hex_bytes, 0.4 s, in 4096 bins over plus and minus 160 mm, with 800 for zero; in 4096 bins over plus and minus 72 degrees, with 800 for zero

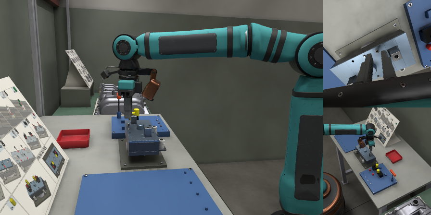R -108 230 853, 0 100 0, 6 0 100, 18. Camera 1241, 1 23 97, 100 -3 0

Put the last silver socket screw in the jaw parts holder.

7FF7F285E800800800D61
